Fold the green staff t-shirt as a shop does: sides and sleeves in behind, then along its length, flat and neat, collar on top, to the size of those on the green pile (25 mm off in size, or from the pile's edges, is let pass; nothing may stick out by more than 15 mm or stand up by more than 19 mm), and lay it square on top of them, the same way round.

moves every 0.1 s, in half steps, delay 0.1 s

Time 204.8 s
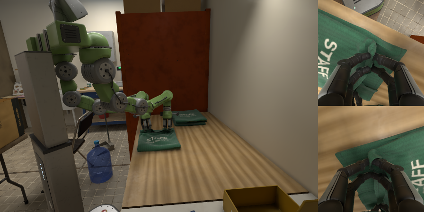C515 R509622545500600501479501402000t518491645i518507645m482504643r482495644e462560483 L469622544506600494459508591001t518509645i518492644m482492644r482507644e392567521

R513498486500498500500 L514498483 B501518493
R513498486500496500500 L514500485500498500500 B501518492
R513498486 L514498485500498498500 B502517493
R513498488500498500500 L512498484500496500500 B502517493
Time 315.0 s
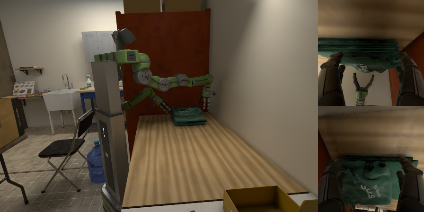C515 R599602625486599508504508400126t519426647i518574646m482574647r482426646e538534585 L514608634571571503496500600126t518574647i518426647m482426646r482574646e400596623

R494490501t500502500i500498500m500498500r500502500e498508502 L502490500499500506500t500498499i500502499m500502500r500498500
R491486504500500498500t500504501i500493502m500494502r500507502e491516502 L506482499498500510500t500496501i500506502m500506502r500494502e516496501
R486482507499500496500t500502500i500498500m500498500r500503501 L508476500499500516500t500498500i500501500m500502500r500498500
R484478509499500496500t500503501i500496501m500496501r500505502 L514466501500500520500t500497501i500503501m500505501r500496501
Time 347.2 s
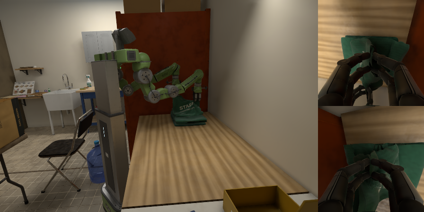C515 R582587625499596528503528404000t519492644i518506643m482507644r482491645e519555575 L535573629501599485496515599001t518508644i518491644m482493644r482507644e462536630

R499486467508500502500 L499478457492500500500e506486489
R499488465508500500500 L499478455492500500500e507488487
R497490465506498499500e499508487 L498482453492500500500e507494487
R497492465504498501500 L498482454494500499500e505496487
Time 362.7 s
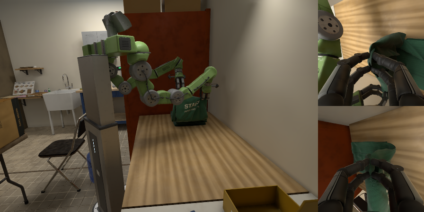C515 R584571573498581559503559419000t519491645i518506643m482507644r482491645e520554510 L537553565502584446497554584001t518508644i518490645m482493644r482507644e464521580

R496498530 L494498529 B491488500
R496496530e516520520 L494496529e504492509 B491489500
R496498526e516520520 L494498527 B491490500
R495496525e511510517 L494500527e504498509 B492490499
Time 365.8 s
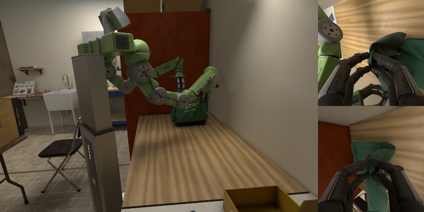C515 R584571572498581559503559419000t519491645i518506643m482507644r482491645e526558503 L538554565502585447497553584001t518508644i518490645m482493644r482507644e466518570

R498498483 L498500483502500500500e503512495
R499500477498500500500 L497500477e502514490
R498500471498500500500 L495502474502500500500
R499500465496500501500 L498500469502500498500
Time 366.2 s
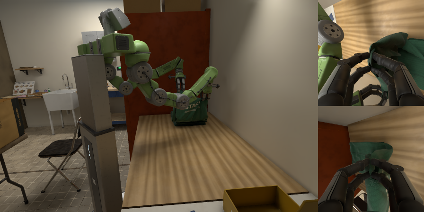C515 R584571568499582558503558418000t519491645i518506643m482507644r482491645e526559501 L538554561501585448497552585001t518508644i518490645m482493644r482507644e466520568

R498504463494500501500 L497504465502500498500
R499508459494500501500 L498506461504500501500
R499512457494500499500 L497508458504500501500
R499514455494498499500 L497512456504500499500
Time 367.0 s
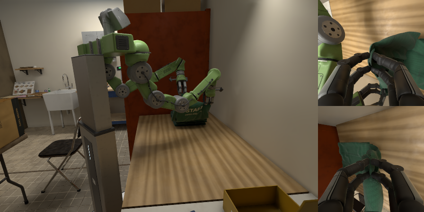C515 R585578550498586550503550414000t519491645i518506644m482507644r482491645e524562494 L538559544502588453497547588001t518508644i518491645m482493644r482507644e465528558

R497536475494500499500 L498536471502500500500
R497546477494500499500 L497544475502500498500
R498550479494500501500e493510494 L497550475502500498500e497536487
R498554479494500501500e488518491 L497556477502500500500e497516493
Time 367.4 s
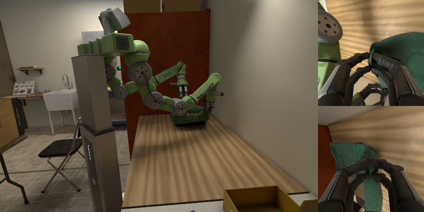C515 R585587545498588547503547412000t519491645i518506644m482507644r482491645e522566491 L538569539502589455497545589001t518508644i518491645m482493644r482507644e464535555

R498554481494500499500e493510494 L499556477502500500500e498538489
R496554481 L496556479502500498500
R498548483496500499500 L498550481502500498500
R498548483496500499500 L496550481
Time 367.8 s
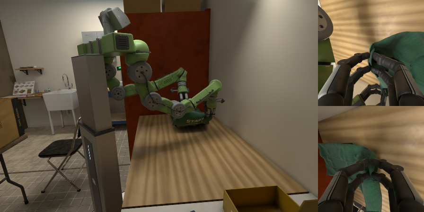C515 R585600541498590543503543410000t519491645i518506644m482507644r482491645e518570489 L539582534501590456497544590001t518508644i518491645m482493644r482507644e463543553

R499548484 L498548481
R498548483497500497500m500471482 L498550483502498498500
R498546483 L498548481
R498542483496500499500 L496548479
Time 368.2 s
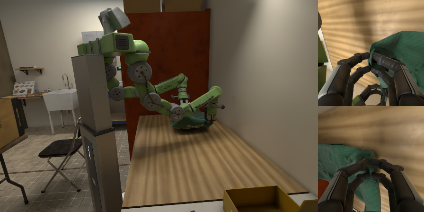C515 R586610537498591542504542409000t519491645i518506644m482507644r482491645e516573487 L539592530502590457496543590001t518508644i518491645m482493644r482507644e462550551

R497538485 L496546479500500500500
R497534485 L499544477
R499530485498502500500 L499542475
R499528485 L498542473
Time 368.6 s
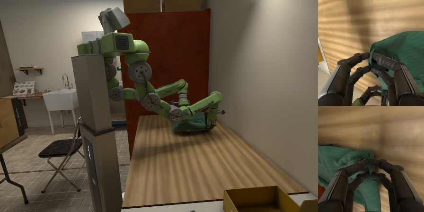C515 R586617535498591540503540409000t519491645i518506644m482507644r482491645e515575486 L539601525501591457496543590001t518508644i518491645m482493644r482507644e462555548

R499526485 L498542471
R497524485498500500500 L498542469
R497520487 L498540469
R496516489 L498536473
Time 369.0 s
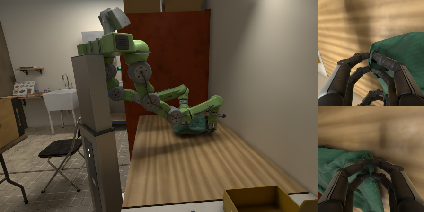C515 R586623532498592540503540408000t519491645i518506644m482507644r482491645e514577485 L539610519501591457496543590001t518508644i518491645m482493644r482507644e461559546

R498512491 L497534475502500498500
R497508493 L499530477
R497506495 L498526479
R497504495 L498522483
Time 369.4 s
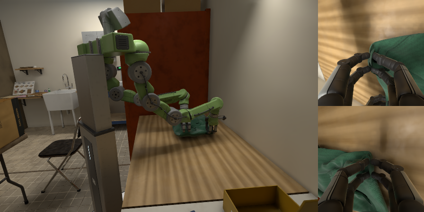C515 R586625530498592540503540408000t519491645i518506644m482507644r482491645e513578484 L539617514501591458497542591001t518508644i518491645m482493644r482507644e461562544

R498502498 L497518487
R498500498 L498514489502500500500
R498500498 L498510491
L497508493
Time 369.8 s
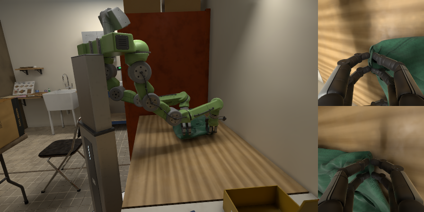C515 R586626530498592539503540408000t519491645i518506644m482507644r482491645e513578484 L540621512501591459496541591001t518508644i518491645m482493644r482507644e461562542

L497504495
hold
hold
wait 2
L497502497
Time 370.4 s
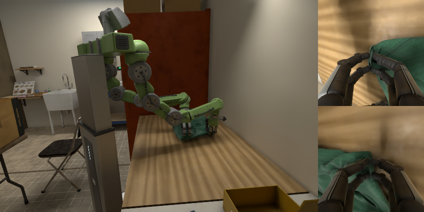C515 R586626530498592539503540408000t519491645i518506644m482507644r482491645e513578484 L540621511501591459497541591001t518508644i518491645m482493644r482507644e461563542

R498498500498500500500 L497506497
R496500499 L497510495
L497514493502500498500
R498500500 L498516491
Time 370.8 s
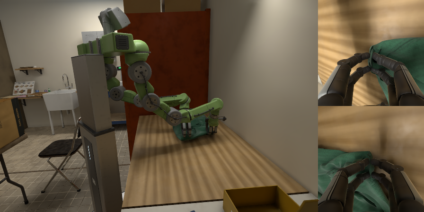C515 R586626530498592539503539408000t519491645i518506644m482507644r482491645e513578484 L540624510501592460497540592001t518508644i518491645m482493644r482507644e461563542

R498500498498500500500 L498516491502500498500
L498514491502500500500
Rt500518491i500475486m500474485r500528484 L497512493504500501500t500482491i500528484m500525485r500474485
Rt500515493i500480490m500478489r500523488 Lt500485493i500524487m500521488r500478488
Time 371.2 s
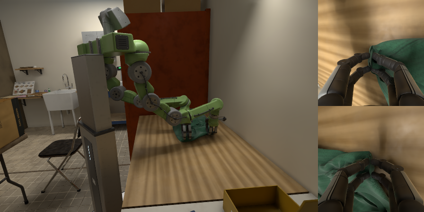C515 R586626529498592538503538408000t519491645i518506644m482507644r482491645e513578484 L540627509501592462497538592001t518508644i518491645m482493644r482507644e462564540

R498500500t500513494i500482491m500480490r500521489 L497504497t500487494i500522489m500519490r500480490
Rt500509496i500488495m500486494r500515493 Lt500491496i500516492m500513493r500486493
R498498500498500500500t500500499i500500499m500498499r500503498 Lt500501500i500504498m500501499r500498499
Rt500494501i500508502m500507502r500494501 L496498501t500507502i500495501m500492502r500507502
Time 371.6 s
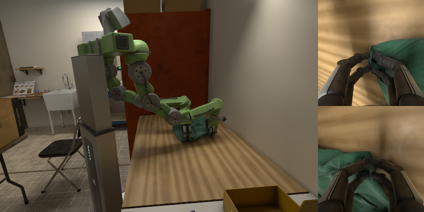C515 R586627529498593538503538407000t519491645i518507644m482508645r482491645e513578484 L540627508501593462497538593002t518509645i518490645m482492644r482508645e462564540

Rt500493501i500510502m500509502r500493501 Lt500508502i500494501m500491502r500509502
Rt500493502i500510503m500509502r500492502 Lt500507502i500493502m500491503r500510502
Ri500506501m500507501 Lt500505501i500495501m500495501r500506501
Rt500497500i500504500m500504500r500496500 Li500496500m500496500r500504500
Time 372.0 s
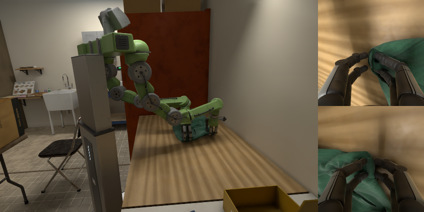C515 R586627529499593537503537407017t519483647i518517647m482517647r482484647e513578484 L540627508501593462497538593017t518517647i518484647m482483647r482517647e462564540

R496498499t500498500i500502500r500498500 Lt500502500m500498500r500502500
hold
Rt500497500i500503500m500502500r500497500 Lt500503500i500498500m500498500r500502500
Rm500502500r500497500 L498498502t500504500i500497500m500497500r500503500
R498496500m500502500r500497500 Lt500503500
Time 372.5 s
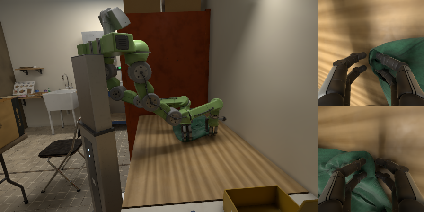C515 R586627529499593537503537407023t519480647i518519647m482520647r482481646e513578484 L540627508501593462497538593022t518519647i518481646m482481647r482519646e462564540

R498496498t500496500i500504500m500504500r500496500 L497496503t500505500i500496500m500496500r500505500
Rt500497500i500503500m500503500 Lr500503500
R497496497t500495500i500505500m500505500r500494500 L497496503t500506500i500495500m500495500r500506500
Rt500498500i500503500m500503500r500497500 L497496503t500502500i500497500m500497500r500503500
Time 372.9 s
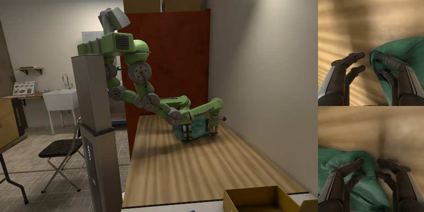C515 R586626529498593537503537407030t519477647i518523646m482523647r482477646e513578484 L540627509501593462497538593031t518524647i518477646m482477647r482523646e462564540

R498494500t500495500i500505500m500505500r500494500 L497494505t500505500i500494500m500494500r500506500
R498492500t500498500i500503500m500503500r500497500 L497490505502500498500t500502500i500497500m500497500r500503500
R498482500498500500500t500495500i500505500m500505500r500495500 L497482505t500505500i500495500m500495500r500506500
R496472499t500498500i500503500m500503500r500498500 L497472505502500500500t500502500i500497500m500497500r500503500
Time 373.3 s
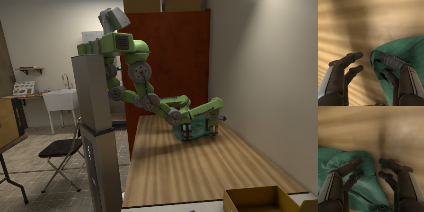C515 R586625528499593537503537407039t519473647i518528647m482527647r482472647e513577484 L540626510502593463497537593040t518528647i518472646m482472647r482527646e461563541

R498462502498500500500t500495500i500505500m500505500r500495500 L496462507502500500500t500505500i500495500m500495500r500505500
R498458502496500499500t500498500i500502500m500502500r500498500 L496456509504500501500t500502500i500497500m500497500r500502500
R498456502t500494500i500505500m500505500r500494500 L497456512t500505500i500495500m500495500r500505500
R496458501496500499500t500498500i500502500m500502500r500497500 L497456514502500500500t500502500i500497500m500497500r500503500
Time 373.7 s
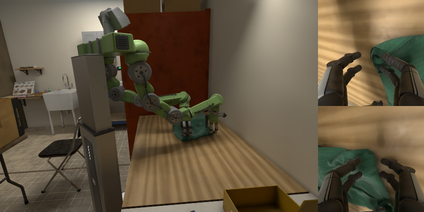C515 R586618529499594535503535406047t519468647i518532647m482532647r482469647e514575485 L539618512501594465496535594048t518532647i518468646m482468647r482532646e461561541

R497460503496500501500t500493500i500507500m500507500r500493500 L497460516502500500500t500506500i500494500m500494500r500507500
R497462505494500501500t500498500i500503500m500503500r500498500 L496462520504500501500t500502500i500498500m500497500r500503500
R498464510494500501500t500493500i500508500m500508500r500493500 L497462524504500501500t500507500i500493500m500493500r500507500
R497466514492498498500t500498500i500503500m500503500r500498500e515488516 L496462528504500501500t500502500i500497500m500498500r500502500
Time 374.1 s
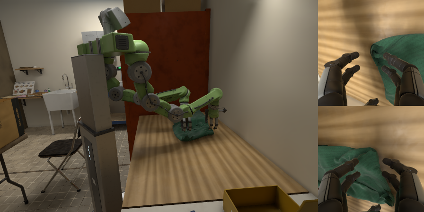C515 R586610529499595532503532405057t519463647i518536647m482536647r482464647e516572487 L539610516501594467496533594057t518537647i518464646m482463647r482537646e461558542

R496466518492500500500t500493500i500507500m500507500r500492500e514486519 L495464534504500501500t500507500i500492500m500493500r500507500
R495466522492500500500t500498500i500502500m500502500r500497500e516482520 L494464538t500502500i500498500m500498500r500502500
R497464524494500501500t500493500i500507500m500507500r500492500 L495462542504500501500t500507500i500493500m500492500r500507500e505484515
R494466527494500499500t500498500i500502500m500502500r500498500 L495462544t500502500i500498500m500498500r500502500e509490516
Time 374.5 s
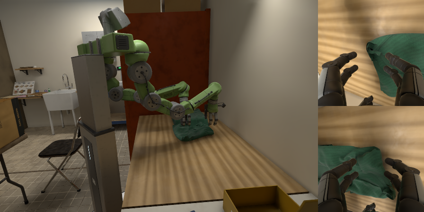C515 R586603533499596527503527404068t519458647i518542647m482542647r482458647e519569491 L539602523501595469496531595068t518542647i518458647m482458647r482542646e462555545

R495464532492500498500t500493500i500508500m500508500r500493500e505486515 L496462548504500499500t500507500i500493500m500493500r500508500e506484518
R495466534492500500500t500498500i500503500m500503500r500498500e514472530 L495462552t500502500i500498500m500498500r500503500e504488511
R496464538494500501500t500493500i500508500m500508500r500493500e512480519 L494464556504500501500t500507500i500493500m500492500r500508500e508474522
R496464538494500499500t500498500i500502500m500502500r500498500 L496462558t500502500i500498500m500497500r500502500
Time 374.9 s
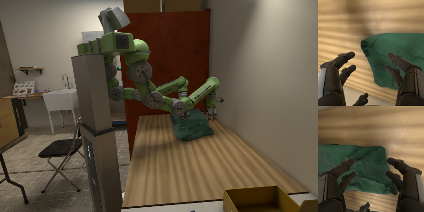C515 R585596539499598522503522402079t519452647i518548647m482548647r482453647e521564496 L539595533502596472496529596078t518547647i518453647m482453647r482547647e462551549

R497470534494500499500t500493500i500507500m500507500r500492500 L493468552504500501500t500507500i500492500m500493500r500507500
R496474530494500501500t500498500i500502500m500502500r500498500 L495472544t500502500i500498500m500498500r500502500
R493482521t500493500i500507500m500507500r500493500 L495480532t500507500i500493500m500493500r500507500
R495486513r500495500 L496486520t500505500i500494500r500506500
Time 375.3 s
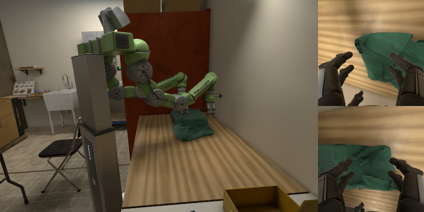C515 R585591546499598518503518402090t519447647i518553647m482553647r482447647e523559501 L538589544502596473496527596089t518553647i518448647m482448647r482553647e463547552

L496494509502500500500r500505500
hold
L496498499
hold
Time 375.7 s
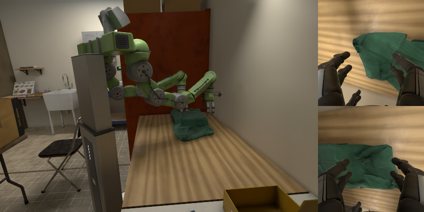C515 R585590547499598518503518402099t519442647i518557647m482557647r482443647e523559502 L538588546501597474496526597100t518558647i518442647m482443647r482558647e463546553

hold
R496500501498498500500 L495498503
R494504501496496499500t500503500i500498500m500499500r500502500 L495498505
R490510498496494499500t500504500i500497500m500498500r500503500 L492498509
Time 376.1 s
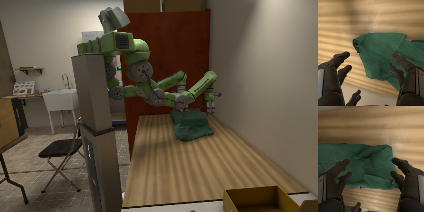C515 R585591548499599517505517401098t519443647i518557647m482557647r482443647e523559502 L538588546501597474496526597100t518558647i518442647m482443647r482558647e463546553

R486516497496492499500t500509501i500489501m500489501r500511501 L489498512
R484520497494492499500t500504500i500497500m500497500r500503500 L486498515
R484524499492490498500i500496500m500497500r500504500 L484500519
R484526499490488498500i500497499m500498499r500503499 L483500521
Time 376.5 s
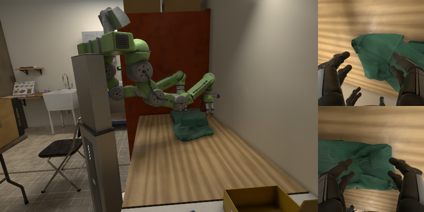C515 R583595547499599513511513401086t519449647i518551647m482552647r482449647e521560502 L536588549501597474496526597100t518558647i518442647m482443647r482558647e461547554

R482526498492488498500t500503499m500495499 L486498519
R482526498492490498500t500508500i500496500m500497500r500504500 L486498517
R482526496492490498500t500506500i500495500m500494500r500505500 L486498519
R482526496492490498500t500508500i500495500r500505500 L486500519
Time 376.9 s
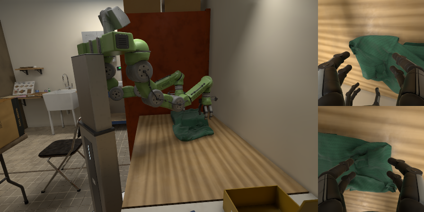C515 R580601547499600506519507402076t519455647i518547647m482548647r482453647e518563503 L534587553502597474496526596100t518558647i518442647m482443647r482558647e459547556

R482524498492488498500t500507500i500495500m500493500r500507500 L486500519
R484522499492490498500t500507500i500495500 L486498517
R486518499494492499500i500495500m500495500r500505500 L487498514
R488514497496494499500t500503500i500495500m500495500r500505500 L490498510
